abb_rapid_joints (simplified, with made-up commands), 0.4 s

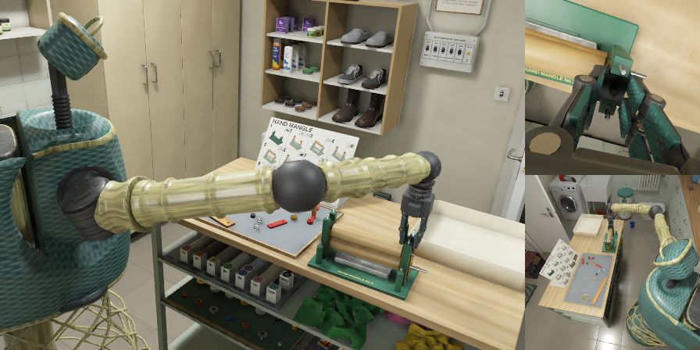R joints 115 46 52 66 -66 -79 -18, 901 -501 170, 1 1 -100, 50 -87 0, 28. Torso joints 628. Base. Camera -106 -1324 908, 46 78 -41, 87 -49 4
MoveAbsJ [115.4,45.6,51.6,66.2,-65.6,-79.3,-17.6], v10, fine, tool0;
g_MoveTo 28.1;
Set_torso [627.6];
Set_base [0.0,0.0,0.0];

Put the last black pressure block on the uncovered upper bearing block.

MoveAbsJ [114.4,45.6,51.2,66.4,-65.4,-78.1,-17.8], v50, fine, tool0;
g_MoveTo 19.3;
